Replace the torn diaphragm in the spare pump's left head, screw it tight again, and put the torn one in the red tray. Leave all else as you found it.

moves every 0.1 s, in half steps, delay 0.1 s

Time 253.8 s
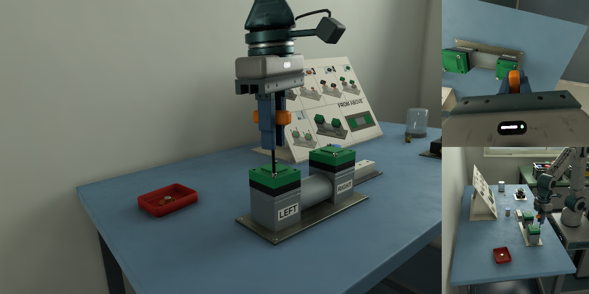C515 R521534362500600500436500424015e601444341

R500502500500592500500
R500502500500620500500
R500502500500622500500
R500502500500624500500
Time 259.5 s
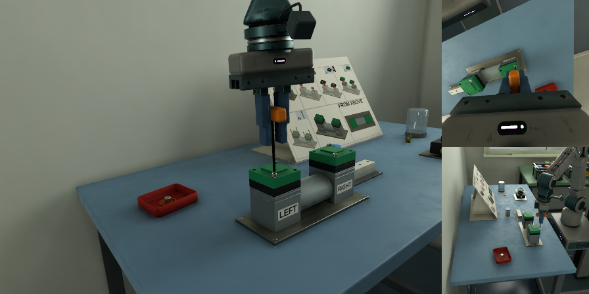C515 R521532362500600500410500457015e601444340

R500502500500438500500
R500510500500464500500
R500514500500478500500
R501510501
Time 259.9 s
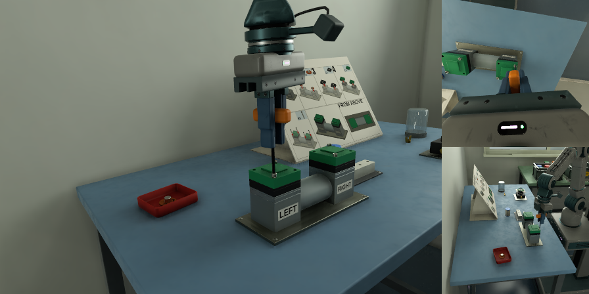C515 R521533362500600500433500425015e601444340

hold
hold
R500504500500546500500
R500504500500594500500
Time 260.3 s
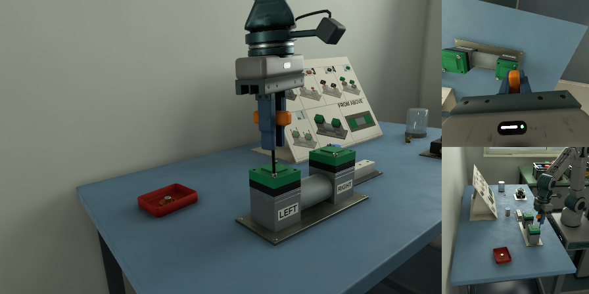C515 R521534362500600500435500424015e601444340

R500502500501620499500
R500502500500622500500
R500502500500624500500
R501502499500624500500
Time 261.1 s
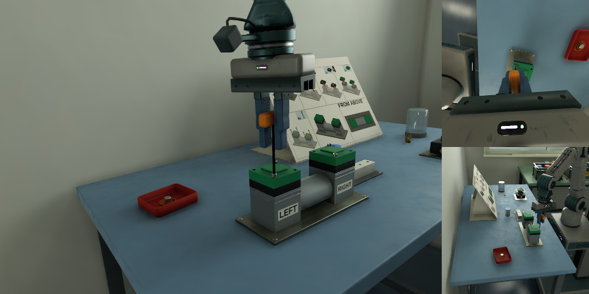C515 R521534362500600500429500570015e600444339

R501502499501622501500
R501502499500622500500
R500502500500622500500
R500502500500622500500
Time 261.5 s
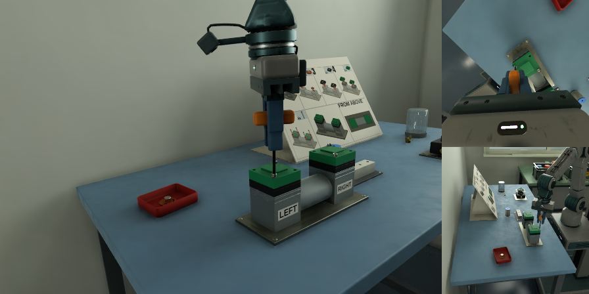C515 R521534362500600500505500600015e600444339

R500502500500622500500
R500502500500622500500
R500502500500620500500
R500502500501620499500
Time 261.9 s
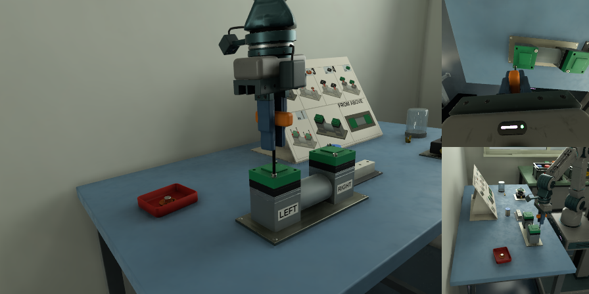C515 R521534362500600500578500563015e600444339

R500502500501622501500
R500502500501622501500
R500502500501622501500
R500502500500620500500
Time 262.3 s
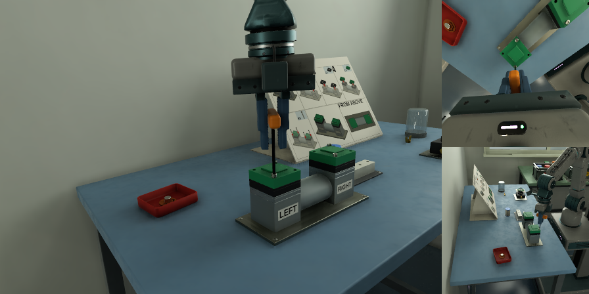C515 R521534362500600500599500485015e600444338

R500502500500620500500
R500502500500620500500
R500502500500608500500
R500502500500590500500
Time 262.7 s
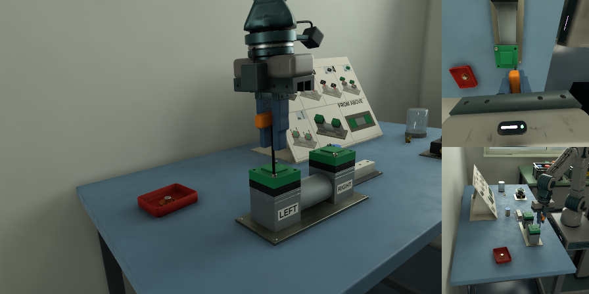C515 R521534362500600500556500417015e599444338

R501502499500554500500
hold
hold
hold
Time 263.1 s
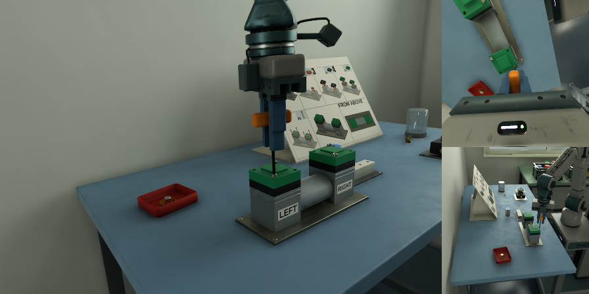C515 R521534362500600500526500404015e600444337

R500494500500488500500
R500488500500472500500
R500486500500436500500
R500494500499402499500
R500498500499382499500
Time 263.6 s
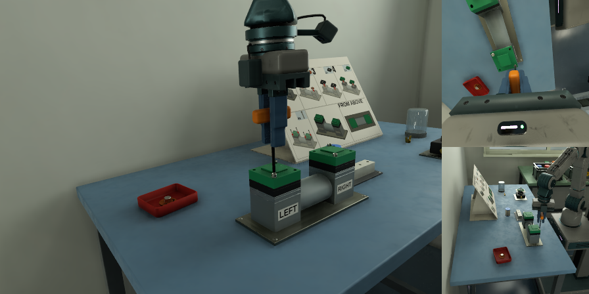C515 R521532362500600500545500411015e600444337

R500500500499380499500
R500500500500380500500
R500500500500378500500
R500500500500378500500
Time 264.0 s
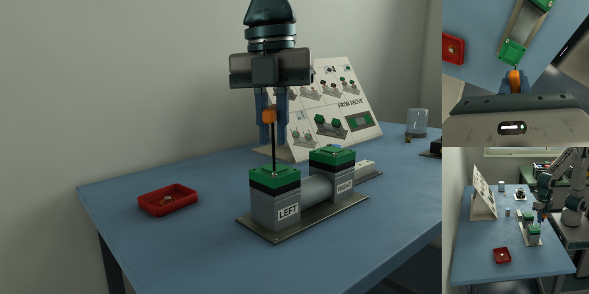C515 R521532362500600500596500472015e600444338

R501500501499378499500
R501500501499380499500
R500500500499380499500
R500498500499378501500
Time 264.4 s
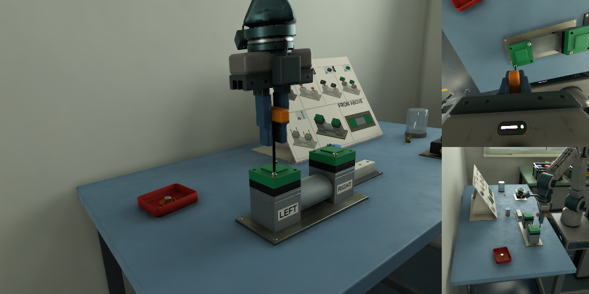C515 R521532362500600500585500553015e600444338

R500500500499378501500
R500500500499378499500
R500500500499380499500
R500500500500378500500
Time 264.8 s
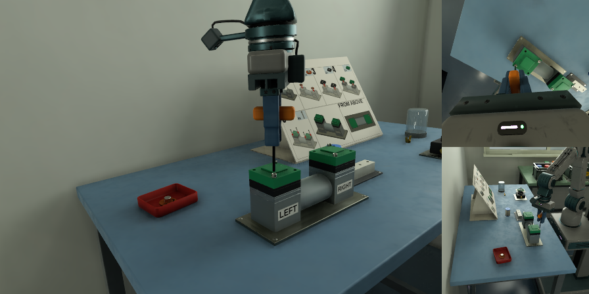C515 R521532362500600500518500598015e601444339

R501500501500378500500
R501500499500378500500
R500500500499380499500
R500500500497380500500
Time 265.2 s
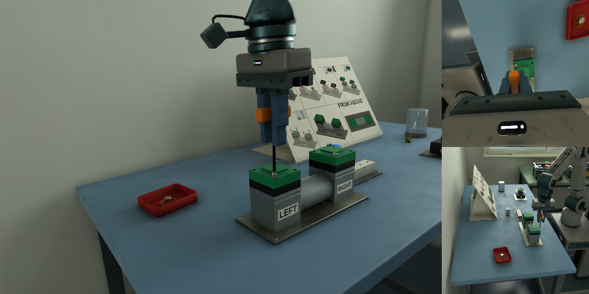C515 R521532362500600500439500579015e601444339

R500498500499378501500
R500500500499378501500
R500500500500378500500
R500500500500380500500e498500496
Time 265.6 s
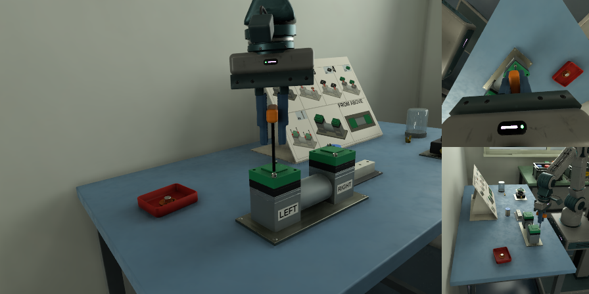C515 R521532362500600500400500507015e601444340

R500500500500386500500
R501500499500410500500
R500504503500438500500
R500508503500464500500
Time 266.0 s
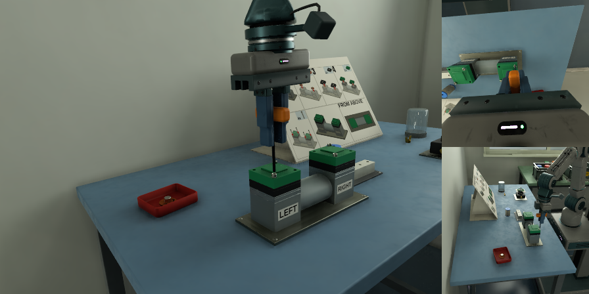C515 R521532362500600500422500437015e601444340

R500512500500478500500
R501510499
hold
hold
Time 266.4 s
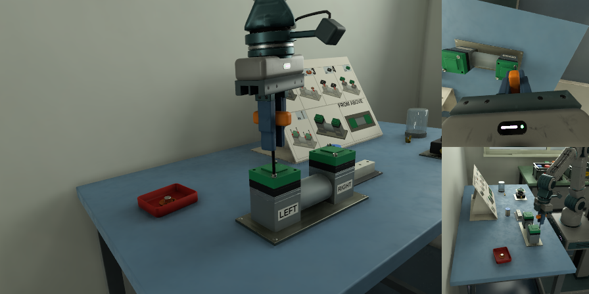C515 R521534362500600500436500424015e600444340

R500502500499546499500
R500502500500594500500
R500502500500620500500
R500502500500622500500
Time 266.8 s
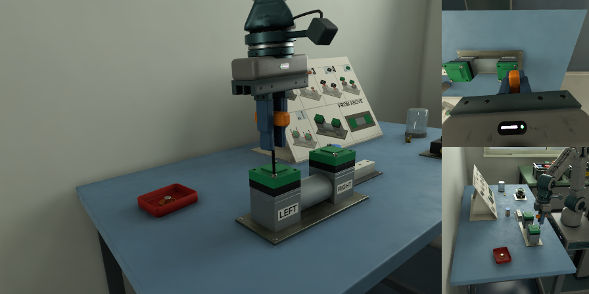C515 R521534362500600500416500445015e600444340

R500502500500622500500
R500502500500624500500
R500502500501624499500
R500502500500622500500
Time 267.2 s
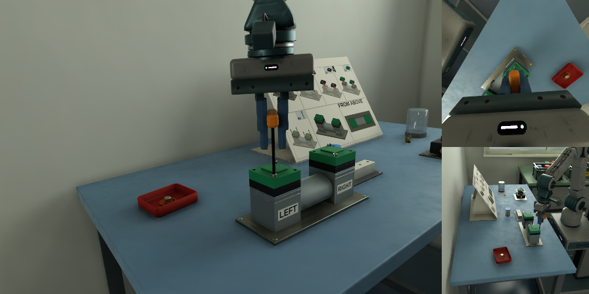C515 R521534362500600500403500525015e600444340

R500502500500622500500
R501502499501622501500
R500502500501622499500
R500502500500620500500
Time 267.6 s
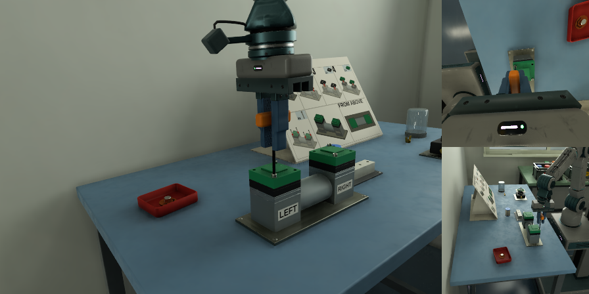C515 R521534362500600500455500589015e600444339

R500502500500622500500
R500502500501622501500
R500502500500622500500
R500502500500620500500
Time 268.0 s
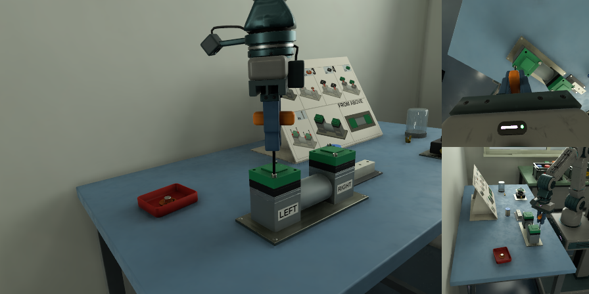C515 R521534362500600500536500593015e600444339

R500502500500620500500
R500502500501622501500
R500502500501622501500
R500502500500622500500
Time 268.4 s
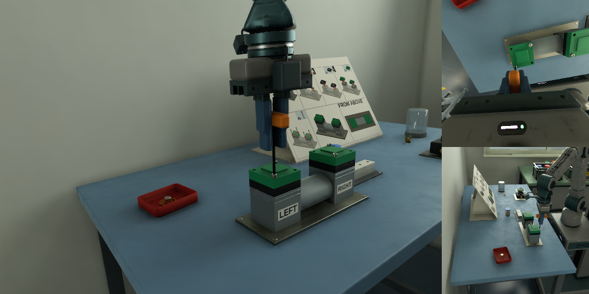C515 R521534362500600500593500536015e600444338

R500502500500622500500
R500502500500622500500
R500502500501620501500
R500502500500618500500
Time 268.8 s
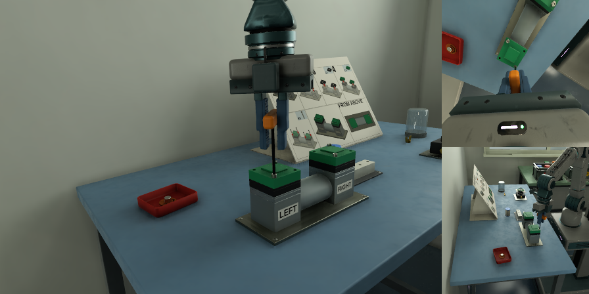C515 R521534362500600500589500455015e599444338

R500502500500608500500
R500502500500590500500
R500502500501554499500
R500502500501522499500
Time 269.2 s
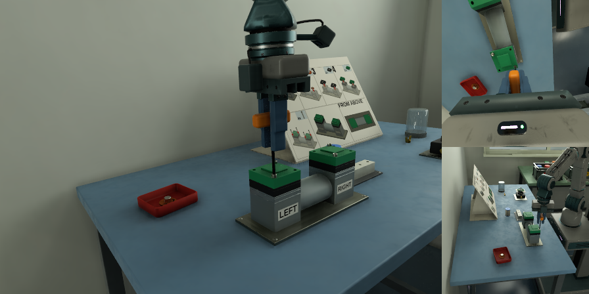C515 R521534362500600500536500407015e599444337

R500502500500504500500
hold
hold
R500494500500488500500
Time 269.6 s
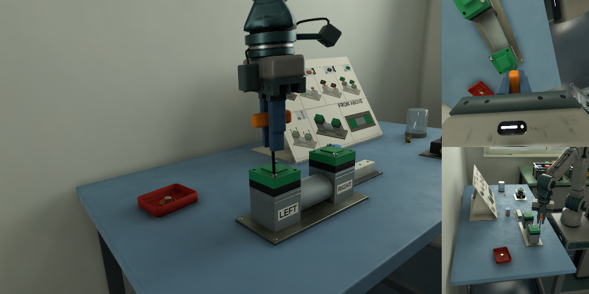C515 R521534362500600500526500403015e599444337

R500488500500470500500
R500486500500434500500
R500492500500402500500
R500498500499384499500
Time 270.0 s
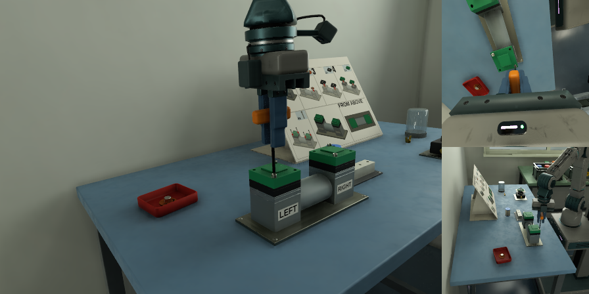C515 R521532362500600500546500411015e600444337

R500500500499380499500
R500500500499378499500
R500500500500378500500
R501500501499380501500
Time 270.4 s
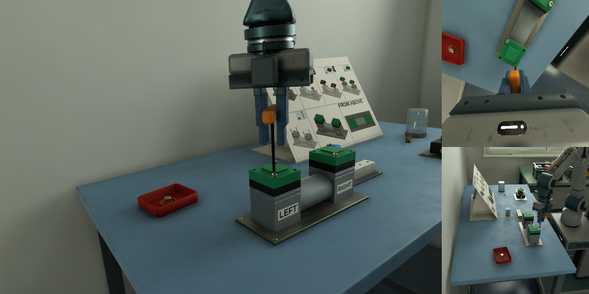C515 R521532362500600500596500472015e600444338

R501500501497380500500
R501500501499378499500
R499500499500378500500
R500500500500378500500
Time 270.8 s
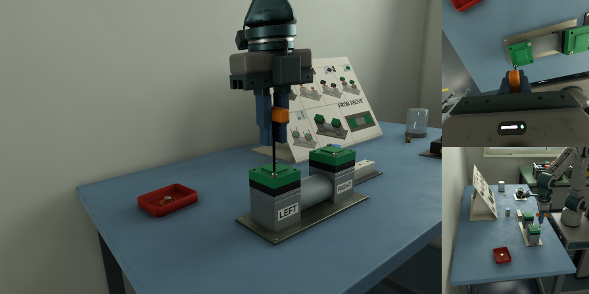C515 R521532362500600499585500553015e600444338

R500500500500380500500
R501500501499380499500
R501500499499378499500
R500500500500378500500
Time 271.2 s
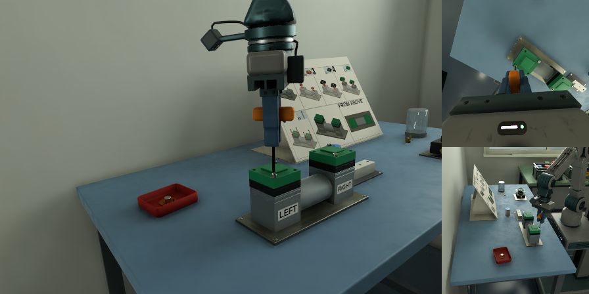C515 R521532362500600500518500598015e600444339

R500500500500378500500
R500500500500380500500e498500496
R500498500499378499500
R499500499497378500500
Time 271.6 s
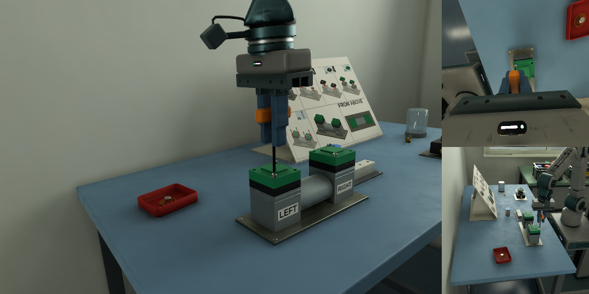C515 R521532362500600500439500579015e600444339

R501500501499378501500
R501500501499380501500
R501498499500378500500
R500500500500380500500
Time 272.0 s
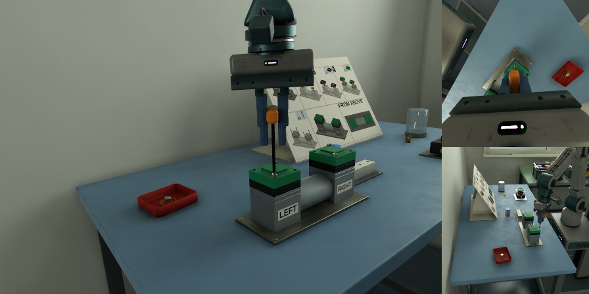C515 R521532362500600500400500508015e601444339

R500500500500384500500
R501500501500410500500
R500502500500438500500
R499510501499464499500
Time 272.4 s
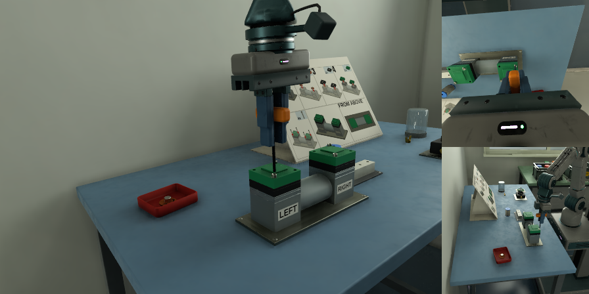C515 R521532362500600500423500437015e601444340

R500514500499480499500
R500510500500490500500
hold
hold
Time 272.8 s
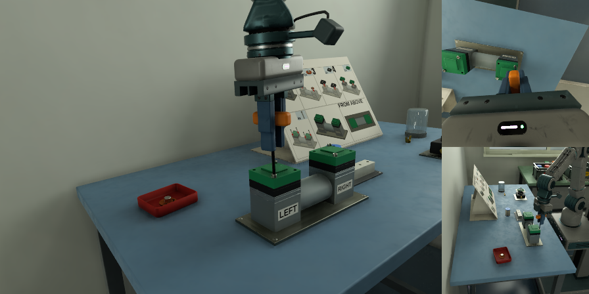C515 R521534362500600500435500424015e600444340

hold
R500502500500548500500
R500502500500594500500
R500502500500620500500
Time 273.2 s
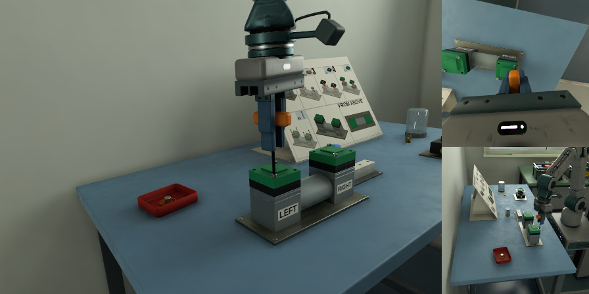C515 R521534362500600500429500430015e600444340

R500502500500622500500
R500502500500622500500
R500502500500622500500
R500502500500622500500
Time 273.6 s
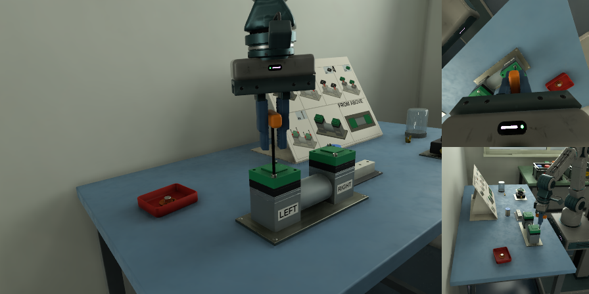C515 R521534362500600500400500505015e600444340

R500502500501622499500
R500502500501622499500
R500502500500622500500
R500502500501620501500
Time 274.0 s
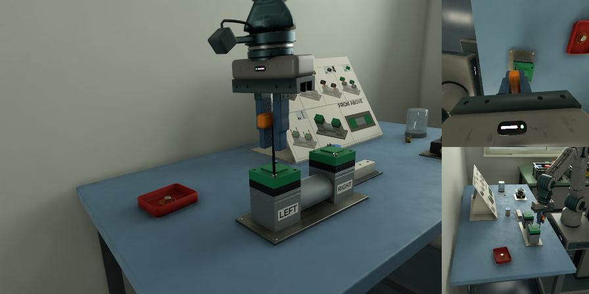C515 R521534362500600500437500578015e600444339

R500502500501620501500
R500502500500622500500
R500502500500622500500
R500502500500622500500
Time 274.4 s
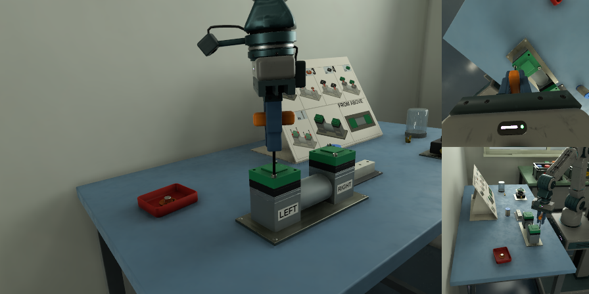C515 R521534362500600500515500599015e600444339

R500502500501624501500
R500502500501624501500
R500502500503616500500
R500502500500578500500
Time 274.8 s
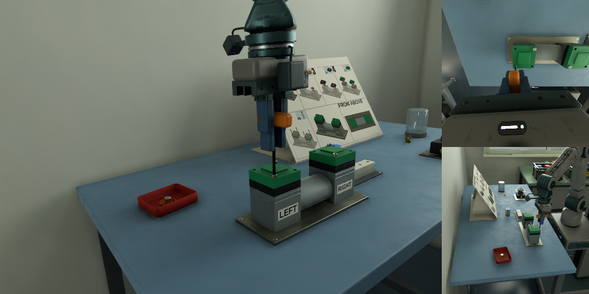C515 R521534362500600500583500556015e600444338

R500502500500536500500
hold
hold
R500502500501498501500
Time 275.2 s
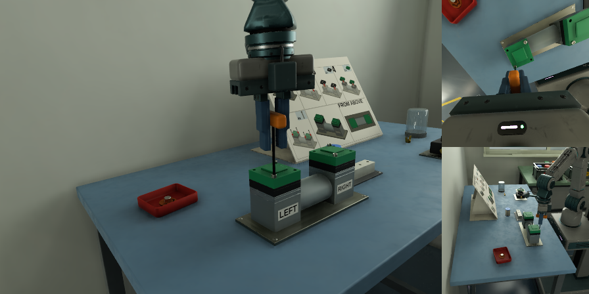C515 R521534362500600499597500526015e599444338

R500500500501492501500
R500496500501488499500
R500488500501488499500
R501478499500492500500
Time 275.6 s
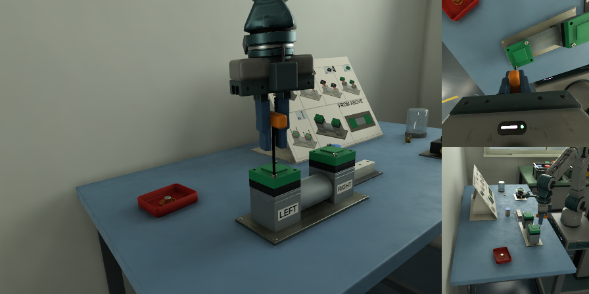C515 R521534362501600500595500531015e600444338

R504466501
R521462522500496500500
R539462543500492500500
R561470563500490500500
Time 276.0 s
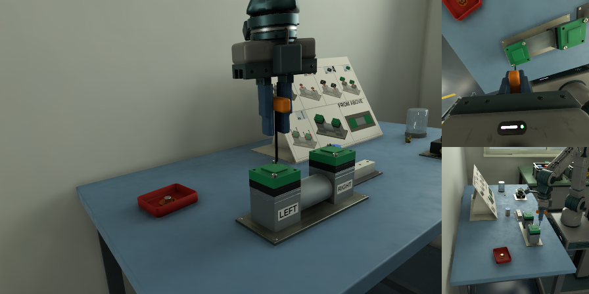C515 R523528365500600500594500535015e602444337

R576482574500490500500
R579496579499490499500
R579498582499490499500
R579502582500490500500
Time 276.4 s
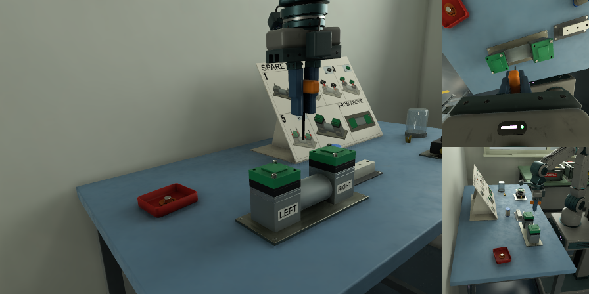C515 R538525379500600499591500541015e610442336

R578500581501490499500
R579500579501490499500
R578500581501490499500
R578504581500490500500
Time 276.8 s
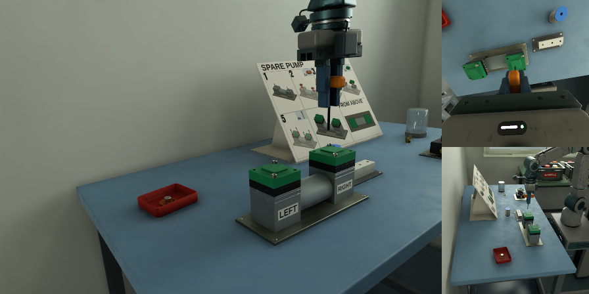C515 R553525395500600500588500548015e614442336

R576512580500490500500
R569536573500490500500
R557558559500490500500
R536572535501492499500
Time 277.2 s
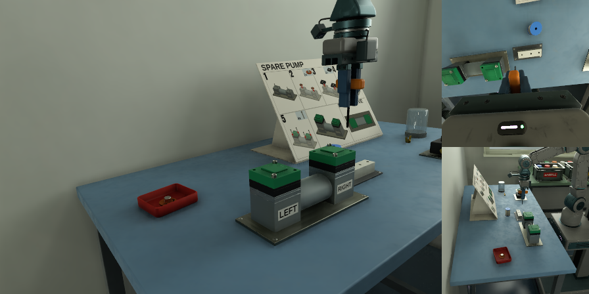C515 R568529411500600499584501554015e613442340

R516574515
R503566503501498499500
R500554500
R500538500e481504510
